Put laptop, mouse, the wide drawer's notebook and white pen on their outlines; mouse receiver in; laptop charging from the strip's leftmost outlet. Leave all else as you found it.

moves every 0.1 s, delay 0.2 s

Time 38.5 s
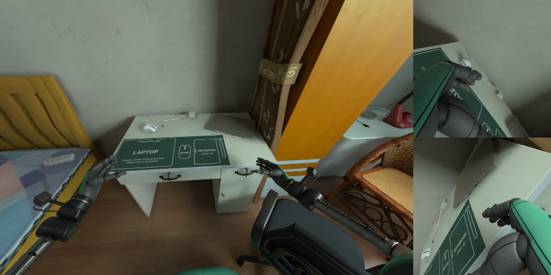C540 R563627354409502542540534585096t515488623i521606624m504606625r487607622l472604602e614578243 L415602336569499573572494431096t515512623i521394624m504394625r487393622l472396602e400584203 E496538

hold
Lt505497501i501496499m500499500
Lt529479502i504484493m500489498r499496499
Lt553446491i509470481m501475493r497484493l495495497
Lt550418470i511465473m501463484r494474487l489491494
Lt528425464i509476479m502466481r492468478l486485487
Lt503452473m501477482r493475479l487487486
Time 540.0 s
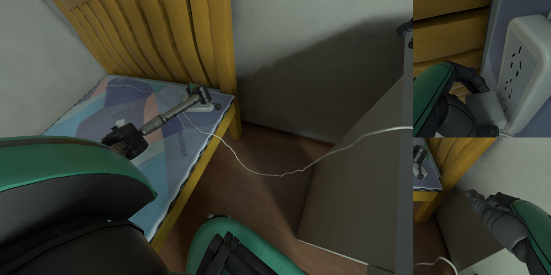C553 R561536283495598521477478595023t568588586i531622614m505630621r480623615l456604600e614526186 L442616400422559521476502403047t514487624i524425625m508425625r490457556l478458551e420565305 E539535

hold
hold
hold
L498511500
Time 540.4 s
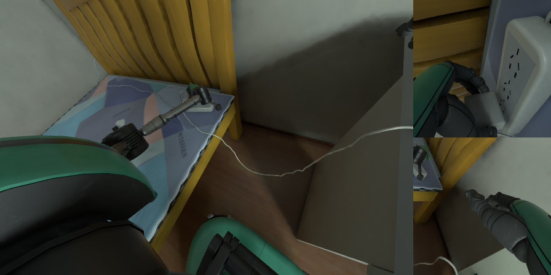C553 R561536283495598521477478595023t568588586i531622614m505630621r480623615l456604600e614526186 L442617400422559521476502403047t511487624i524425625m506424625r490457556l478458551e420565304 E539535

L498513500
hold
L497513499
hold
hold
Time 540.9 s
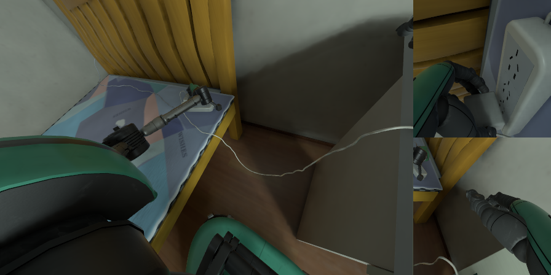C553 R561536283495598521477478595023t568588586i531622614m505630621r480623615l456604600e614526186 L442617400422558521476503403047t510487624i523426625m506425625r490457556l478458551e420565305 E539535

L497512498501501498500
L498513497503501496500
hold
hold
hold
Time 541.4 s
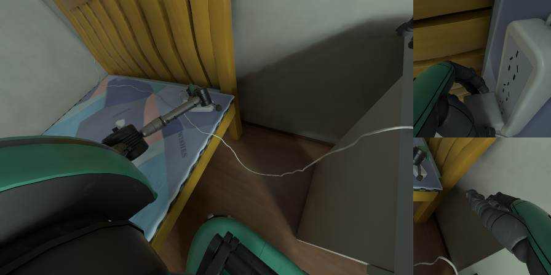C553 R561536283495598521477478595023t568588586i531622614m505630621r480623615l456604600e614526186 L442617400423560524476508403046t508486623i524426625m506424625r490457556l478458551e419565304 E539535

L498514498
L498515498
L498516499
hold
L498515498
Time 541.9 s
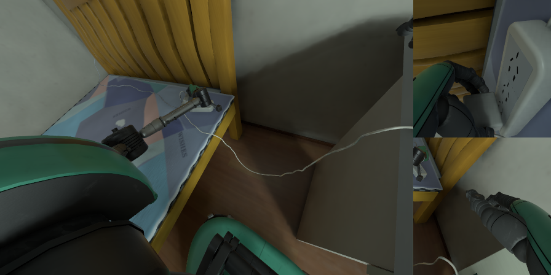C553 R561536283495598521477478595023t568588586i531622614m505630621r480623615l456604600e614526186 L442618400423560524476508403046t507486623i523426625m506424625r490457556l478458551e419566304 E539535

hold
hold
L498511499
L498507499
L498504499
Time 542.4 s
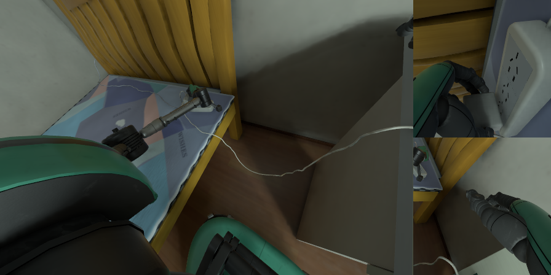C553 R561536283495598521477478595023t568588586i531622614m505630621r480623615l456604600e614526186 L442618400423560524476508403046t507486623i523426625m506424625r490457556l478458551e419566304 E539535

L498501498
hold
L499502499
hold
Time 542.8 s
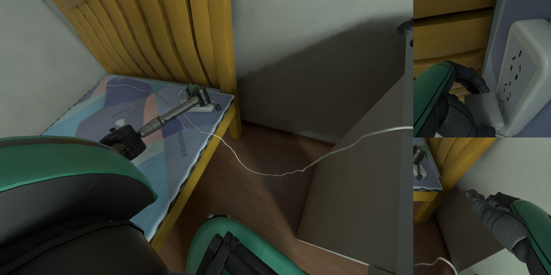C554 R561536283495598521477479595023t568588586i531622614m505630621r480623615l456604600e614526186 L442617398424560523476507403047t510486623i524426625m507424625r490457556l478458551e418564303 E539535

Lt512437468
L500500500500500500500
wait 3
Lt510442476i497526492m498527490
Lt503473495i498511498m499512497
Lt500501500i500499500m501500500
Lt500501500m501499500
Lt500501500i500499500m500499500
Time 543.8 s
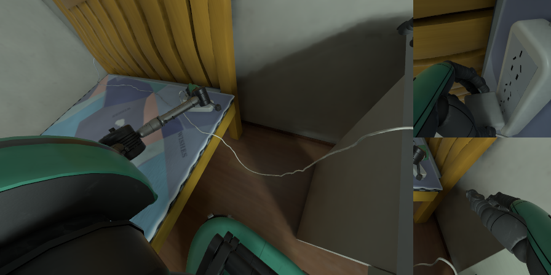C554 R561536283495598521477479595023t568588586i531622614m505630621r480623615l456604600e614526185 L442617399424560524476507403048t510487624i524425625m506424625r490457556l478458551e418564303 E539535

Lt500501500i500498500m500498500
Lt501503499i500496500m500496500
Lt503507500i500490500m500490500r500501502l500500503
Lt504509500i500486500m499486500r500502506l501502505
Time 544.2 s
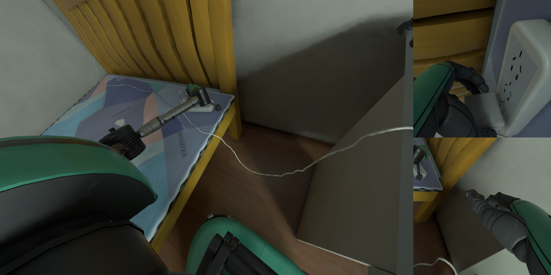C554 R561536283495598521477479595023t568588586i531622614m505630621r480623615l456604600e614526185 L442617399424560524476507403054t510490623i524422625m507420625r490457556l478458551e418564303 E539535

Lt504509501i499486500m499486500r500502504l501503506
Lt503505501i499493500m499493500r500501506l500502503
Lt502501501m500499500r500501505l500500502
Ll500500502
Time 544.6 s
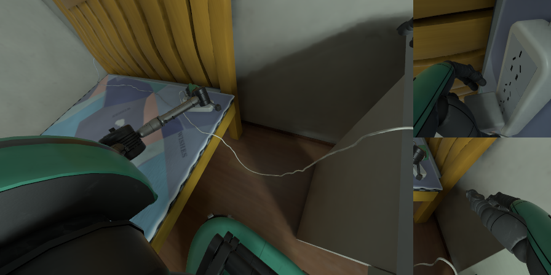C554 R561536283495598521477479595023t568588586i531622614m505630621r480623615l456604600e614526185 L442617399424560523476507403080t514501624i524407626m506405625r490459561l478460557e418564303 E539535

Lr500500502
Lr500500501
Lr500500501l501500501
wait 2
L505492498
L512483496
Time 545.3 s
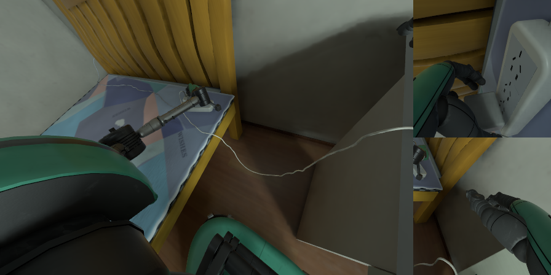C554 R561536283495598521477479595023t568588586i531622614m505630621r480623615l456604600e614526185 L442617399424560523476507403078t515500625i524407626m506406626r490460566l479460559e418564303 E539535

L512473496500500498500
L507469497499500497500
L500473499497501491500
L496483500495501485500
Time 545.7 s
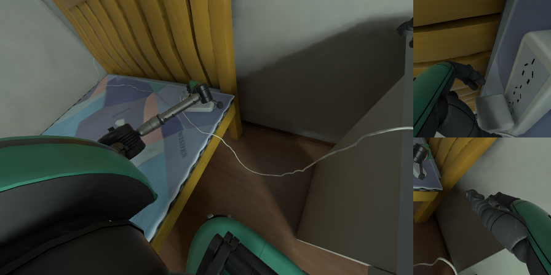C554 R561536283495598521477479595023t568588586i531622614m505630621r480623615l456604600e614526185 L446609397425562524476507403078t515500625i524407626m506406626r490460566l479460559e416562303 E539535

L493489501494501482500
L491491501493501481500
L490491501494501481500
L489491501494501481500
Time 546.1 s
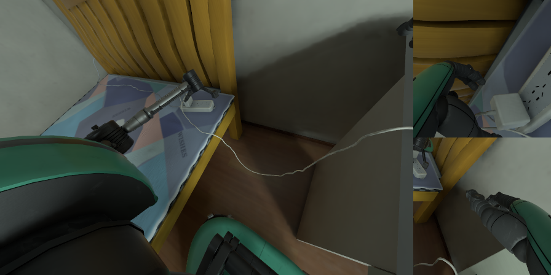C554 R561536283495598521477479595023t568588586i531622614m505630621r480623615l456604600e614526185 L445603397439577520475506403078t515500625i523407626m506406626r490460566l479460559e408555302 E539535

L489491501494501481500e480473495
L489491502494501481500
L489492502494501481500
L489492501494501481500
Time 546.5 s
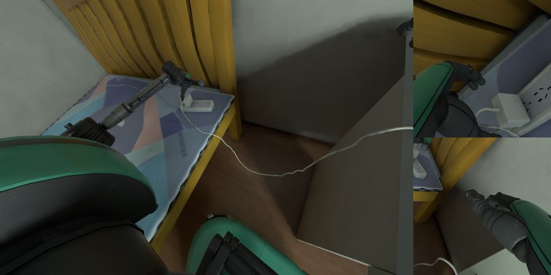C554 R561536283495598521477479595023t568588586i531622614m505630621r480623615l456604600e614526185 L441599397463592514475504403078t515500625i523407626m506406626r490460566l479460559e400545300 E539535

L493494501496501486500
L497497500
hold
hold
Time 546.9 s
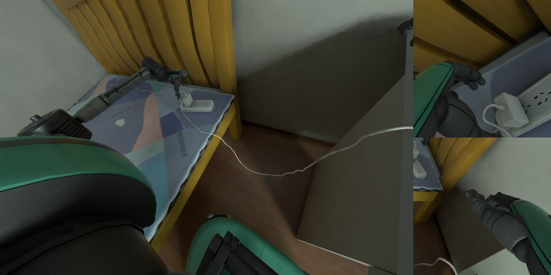C554 R561536283495598521477479595023t568588586i531622614m505630621r480623615l456604600e615526186 L439597398484598508474504404078t515500625i523407626m506406626r490460566l479460559e397537299 E539535

L500500500i500501500m500501500
Lt500494500i500507500m500507500
Lt500489500i500511500m500512500
Lt500489500i500511500m500512500
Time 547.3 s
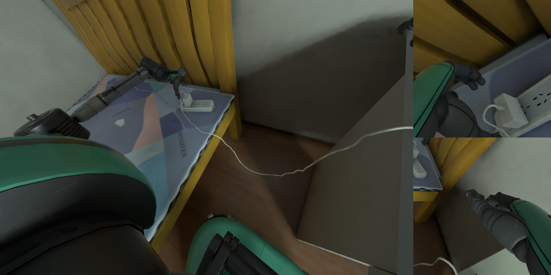C554 R561536283495598521477479595023t568588586i531622614m505630621r480623615l456604600e614526185 L439597398484598508474504404078t515500625i523407626m506407626r490460566l479460559e397537299 E539535

Lt500490500i500511500m500512500
Lt500491500i500512500m500512500
Lt500491500i500512500m500513500
Lt500490500i500512500m500512500
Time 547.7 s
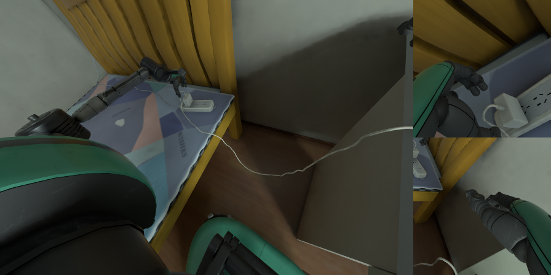C554 R561536283495598521477479595023t568588586i531622614m505630621r480623615l456604600e614526185 L439597398484598508474504404047t515486625i523424626m506424626r490460566l479460559e397537299 E539535

Lt500490500i500506500m500506500
Lt500497499i500503499m500502499
Lt501479494i499512497m499511496r500500498l500500499
Lt500497500i500501500m500501500r499500500l500500501
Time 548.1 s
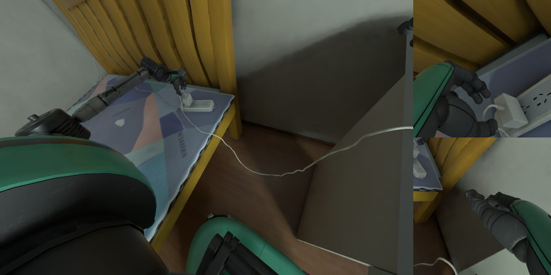C554 R561536283495598521477479595023t568588586i531622614m505630621r480623615l456604600e614526185 L439597398484598508474504404026t515476625i523434626m506435626r490460566l479460559e397537299 E539535

Lt501486497i499506499m500506498r500500499l500501500
Lt499506502i501495501m501495501r500500501l500500501
Lm500497501
Lt499507502
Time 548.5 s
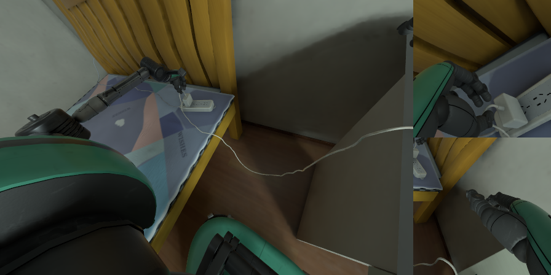C554 R561536283495598521477479595023t568588586i531622614m505630621r480623615l456604600e614526185 L439597398484598508474504404009t516464622i523440624m506440624r490460566l479461559e397537299 E539535

hold
hold
L500505500
L500511501
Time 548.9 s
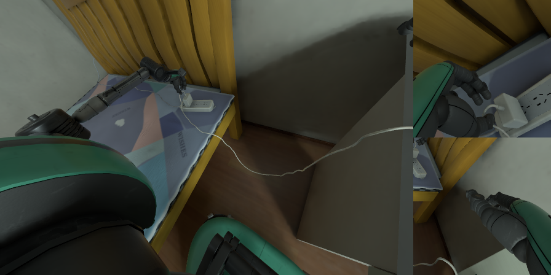C554 R561536283495598521477479595023t568588586i531622614m505630621r480623615l456604600e614526185 L439597398484598508474504404020t515471624i524436625m506436625r490460566l478461560e397537299 E539535

L500515501
L500513501
L501508500
hold
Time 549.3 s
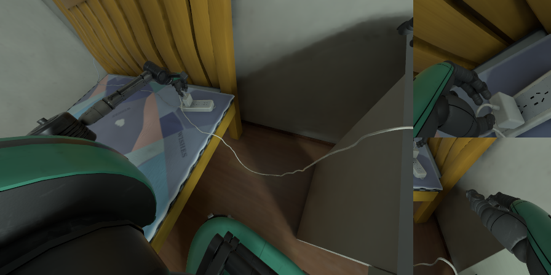C554 R561536283495598521477479595023t568588586i531622614m505630621r480623615l456604600e614526185 L439602398484598508474503404020t515471624i524436625m506436625r490460566l478461560e398541298 E539535

hold
L499500500
hold
L500503500
L500505499
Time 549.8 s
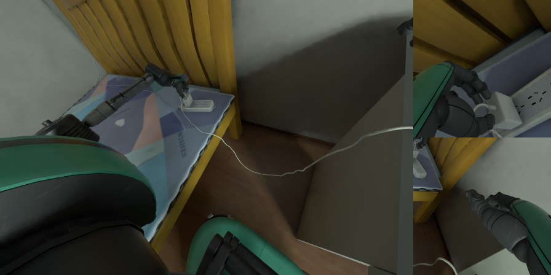C554 R561536283495598521477479595023t568588586i531622614m505630621r480623615l456604600e614526185 L439603398484598508474504404020t515471624i524436625m506436625r490460566l478461560e398542298 E539535

L500507499
L500507500
L500506500
L500507500
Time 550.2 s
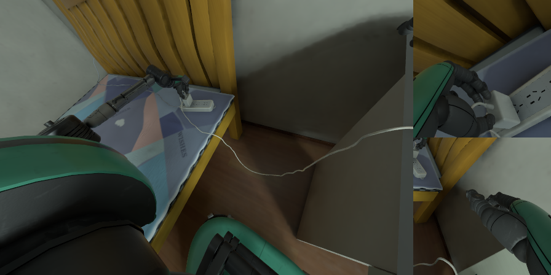C554 R561536283495598521477479595023t568588586i531622614m505630621r480623615l456604600e614526185 L439605398484598508474504404020t515471624i524436625m506436625r490460566l478461560e398544298 E539535

L500509500
L499510500
L499510499t502498500
Li500499501
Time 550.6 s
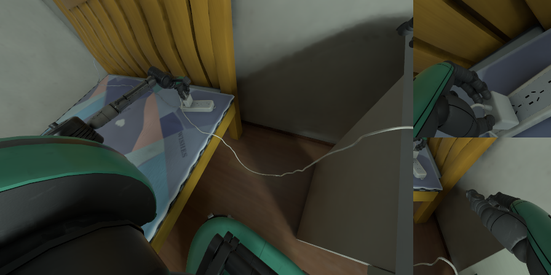C553 R561536283495598521477478595023t568588586i531622614m505630621r480623615l456604600e614526186 L439606399484598508474504404021t514472624i524436625m506436625r490460566l478461560e399545299 E539535

hold
Lt503497500
Lt503497500
L498511499t503497500
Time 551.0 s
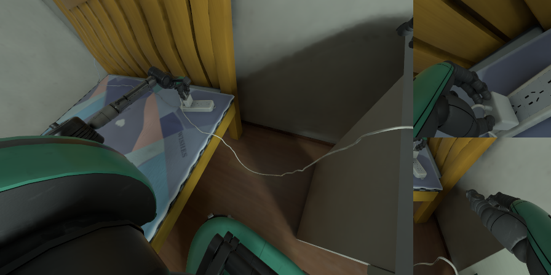C553 R561536283495598521477478595023t568588586i531622614m505630621r480623615l456604600e614526186 L439606399485598508474504404021t514472624i524437625m506436625r490460566l478461560e399545299 E539535

L498513500i500498500
L498514500t503497500
hold
hold
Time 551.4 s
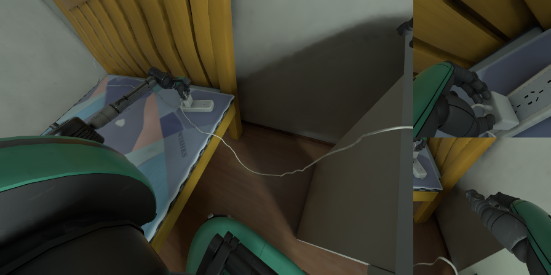C553 R561536283495598521477478595023t568588586i531622614m505630621r480623615l456604600e614526186 L439607399484598508474504404020t514471624i524436625m506436625r490460566l478461560e399546299 E539535

Li500499501
hold
L499508499
L499496499
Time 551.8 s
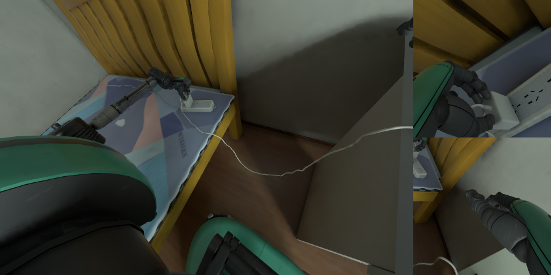C553 R561536283495598521477478595023t568588586i531622614m505630621r480623615l456604600e614526186 L439607399484598508474504404020t514471625i523436625m506436625r490460566l478461560e399546299 E539535

L498483499
L497469497t500500499
L498464493501501500500t498501500i500501499e490470498
L498474490501502499500t498502500e490492490
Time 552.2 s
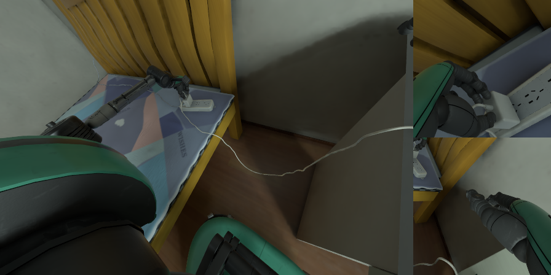C554 R560536283495598520477479595023t568588586i531622614m505630621r480623615l456604600e614525185 L439602398484598508474504404018t517469625i524435626m506436625r490460566l478461560e397539298 E539535

L496484489502502498500e491517483
L492489489503502497500e491528477
L491491490506504495500
L489497491509506492500
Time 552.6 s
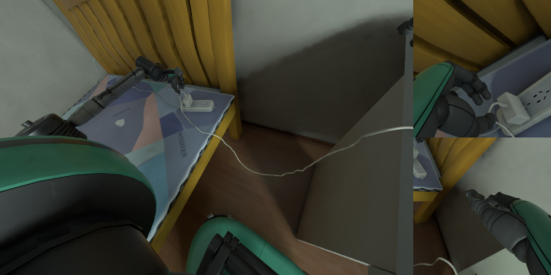C554 R561536283495598521477479595023t568588586i531622614m505630621r480623615l456604600e614526185 L438592394486598511472507404019t515470624i524436625m506436625r490460566l478461560e393542292 E539535

L488502492512508490500
L487505493513508490500
L487505493513508490500
L487505493513508490500
